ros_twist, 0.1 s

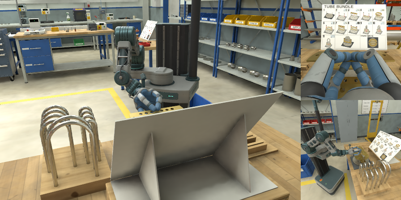R 602 164 177, 74 67 -2, 47 -53 -71, 4, tips 0 -10 156, 10 0 156, 0 12 155, -12 0 155. Base. Camera 1393 470 561, -86 -35 -37, -37 93 -2

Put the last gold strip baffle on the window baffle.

twist: {linear: {x: -0.005, y: -0.012, z: 0.001}, angular: {x: 0.09, y: -0.08, z: 0.09}}
gripper: {position: 0.000}
thumb: {thumb_x: 0.000, thumb_y: 0.000, thumb_z: 0.000}
index: {index_x: 0.000, index_y: 0.000, index_z: 0.000}
middle: {middle_x: 0.000, middle_y: 0.000, middle_z: 0.000}
ring: {ring_x: 0.000, ring_y: 0.000, ring_z: 0.000}
cmd_vel: {linear: {x: 0.000, y: 0.000}, angular: {z: 0.00}}
